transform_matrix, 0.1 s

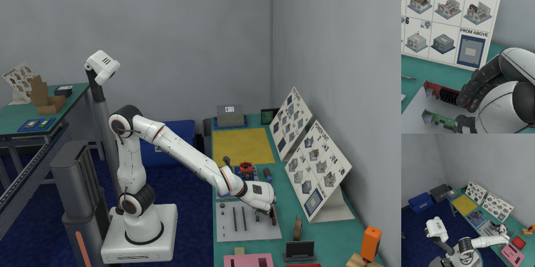R 549 -17 117, -3 48 -88, 100 1 -2, 14, tips 21 48 176, 33 83 178, 9 83 177, -14 57 93, -30 56 84. Base. Camera 431 -1176 1048, -6 89 -46, 100 3 -9
matrix: 0.002 1.000 -0.025 0.549 0.877 0.011 0.480 -0.017 0.481 -0.023 -0.877 0.117; gripper: 0.014; thumb: 0.021 0.048 0.176; index: 0.033 0.083 0.178; middle: 0.009 0.083 0.177; ring: -0.014 0.057 0.093; little: -0.030 0.056 0.084
base: 0.000 0.000 0.000

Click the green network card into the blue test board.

matrix: 0.000 1.000 -0.005 0.547 0.869 0.003 0.495 -0.015 0.495 -0.004 -0.869 0.097; gripper: 0.001; thumb: 0.022 0.054 0.174; index: 0.033 0.081 0.177; middle: 0.009 0.081 0.176; ring: -0.014 0.058 0.090; little: -0.030 0.056 0.082
